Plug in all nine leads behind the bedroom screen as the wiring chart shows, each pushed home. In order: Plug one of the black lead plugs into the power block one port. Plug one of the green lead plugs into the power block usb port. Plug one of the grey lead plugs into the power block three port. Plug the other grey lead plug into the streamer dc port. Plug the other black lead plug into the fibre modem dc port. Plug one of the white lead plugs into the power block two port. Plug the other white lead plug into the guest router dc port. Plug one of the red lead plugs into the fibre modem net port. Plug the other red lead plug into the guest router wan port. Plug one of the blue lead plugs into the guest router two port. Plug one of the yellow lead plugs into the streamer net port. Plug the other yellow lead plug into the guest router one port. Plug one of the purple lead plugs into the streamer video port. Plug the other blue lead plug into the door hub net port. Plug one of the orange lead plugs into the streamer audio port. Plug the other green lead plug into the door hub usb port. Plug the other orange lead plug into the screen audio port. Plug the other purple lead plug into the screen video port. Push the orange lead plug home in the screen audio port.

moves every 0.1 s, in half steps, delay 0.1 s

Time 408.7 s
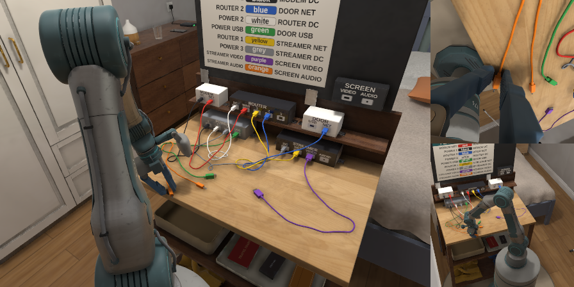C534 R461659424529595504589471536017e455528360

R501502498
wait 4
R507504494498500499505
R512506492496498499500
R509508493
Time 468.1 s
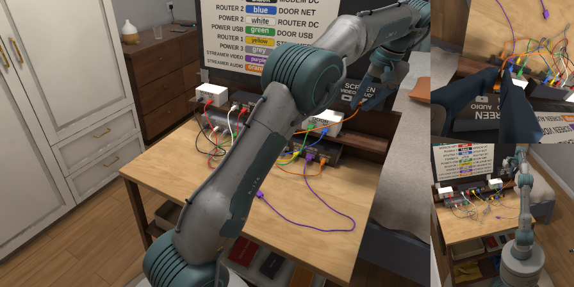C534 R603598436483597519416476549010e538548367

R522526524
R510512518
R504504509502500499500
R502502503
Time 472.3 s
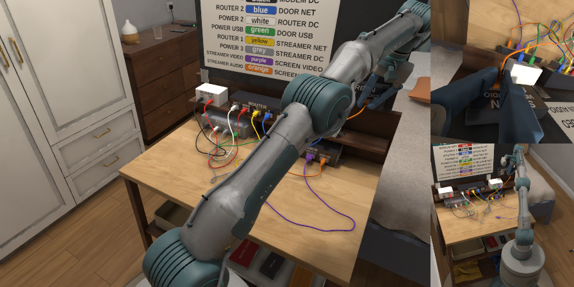C534 R611602446483597519419476554017e550566378

R495500496
R494496492
R493478483
R489460469499500498500
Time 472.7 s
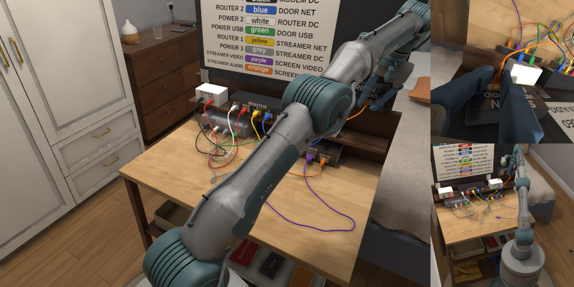C534 R611601445483597518419476554019e550566378

R476462454
R460478442499500498500
R453486435501500497500
R447500427
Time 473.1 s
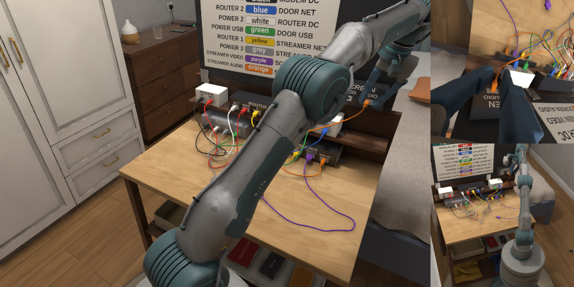C534 R607594436484597518419477554018e544554371

R441516417498500497500
R436530410
R436538410498500497500
R437546412
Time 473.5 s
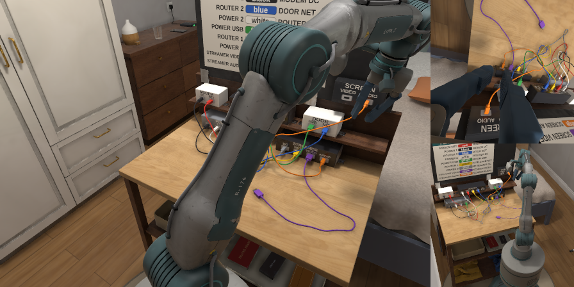C534 R595598419486597518419478554018e527537356

R437548415
R439546418498498497500
R444542425
R455532441
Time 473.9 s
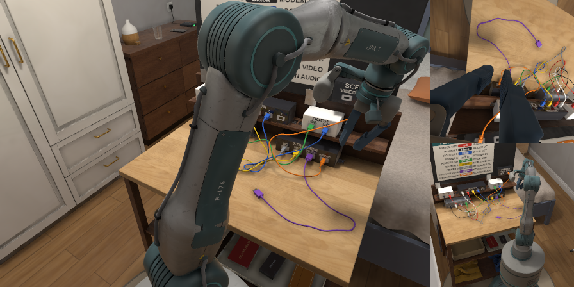C534 R583608402488598517418480553018e513528344

R469524458
R483514478
hold
hold
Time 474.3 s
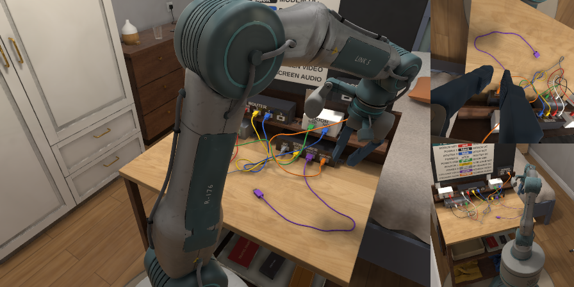C534 R578612395488598517418481553018e506525339

hold
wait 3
R500500500
hold
hold
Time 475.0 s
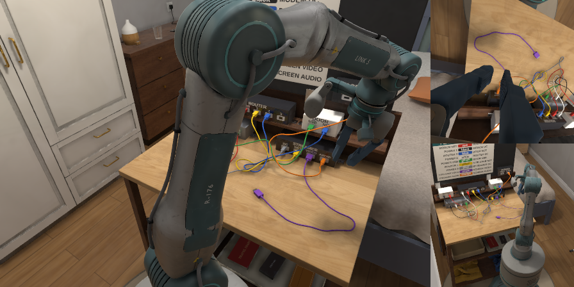C534 R578612395488598517418481553018e506525339

hold
R479512504500490500508
R457524512500478500500
R432540520500462500500
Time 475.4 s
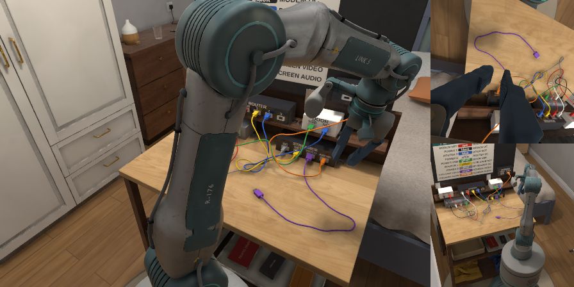C534 R577612395487598516416481551019e506525339

R415550525500452500500
R405558529500446500500
R403560531501442502500
R402562529500442502500
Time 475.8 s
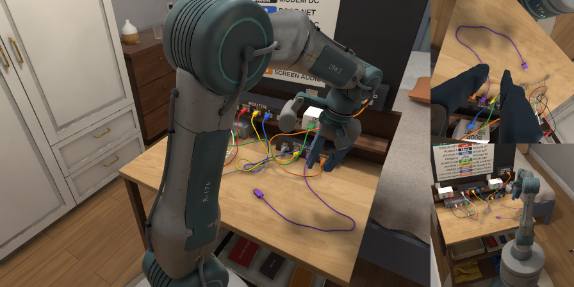C534 R561622401483598511404481523027e502524340

R407566528500442502500
R413572525500442502500
R424578523500444502500
R440574516502452502500
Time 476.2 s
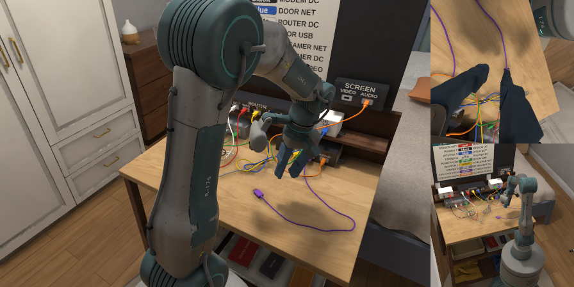C534 R542636407480598502404480482027e501525345

R456562510501462502500
R473542505501474503500
R486526502500484500500
R493514501
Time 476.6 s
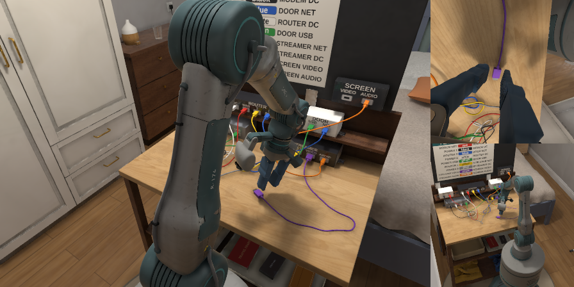C534 R533648410478598496413479455026e503527353

R496508500500498500500
hold
R498504499502498501500
R498502499
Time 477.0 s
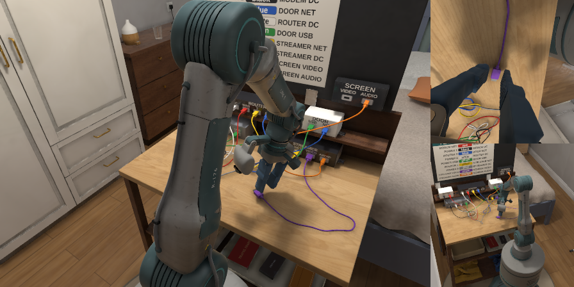C534 R532650410479598495415479452026e504528354

R498502499500500500500
hold
hold
hold
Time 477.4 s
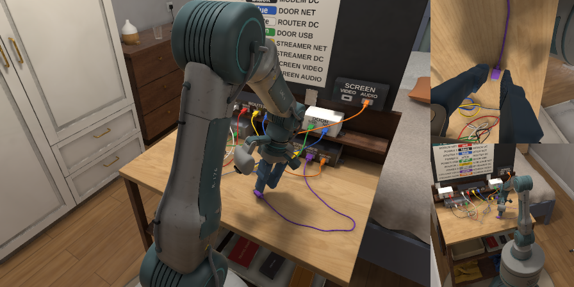C534 R532650411479598495415479452026e504528354

hold
hold
R501502498
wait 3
R491522500
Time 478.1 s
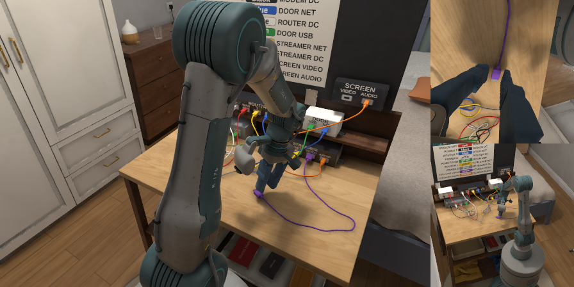C534 R532650410479598495415479452026e504528354

R487542500
R487550500
R492540498503500499494
R495526497
